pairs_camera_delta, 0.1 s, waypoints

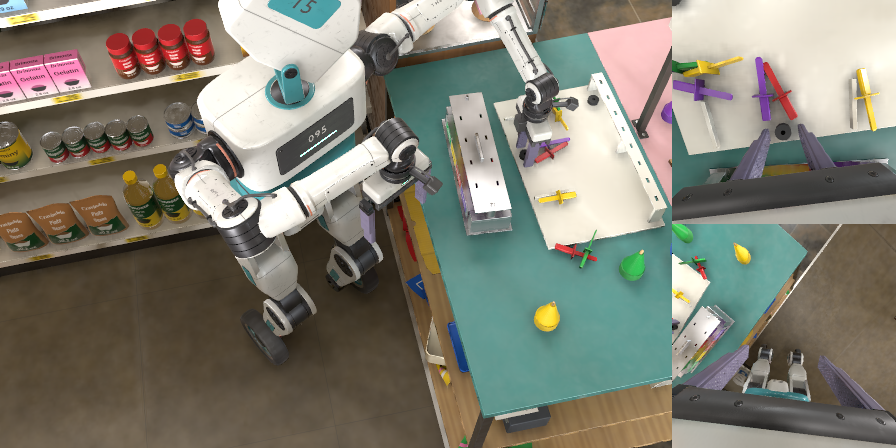R 120 -16 1579, 6 50 86, -76 58 -29, 128. L 495 -185 2044, 5 51 86, 19 84 -51, 52. Base. Camera 1728, -6 -50 -86

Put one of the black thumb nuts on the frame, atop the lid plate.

R: position x=+0 y=-1 z=+0 | L: position x=+1 y=+2 z=+3 rotation rx=-0.2 ry=+0.2 rz=+0.0 | base forward=+0 left=+0 turn_left=+0.0
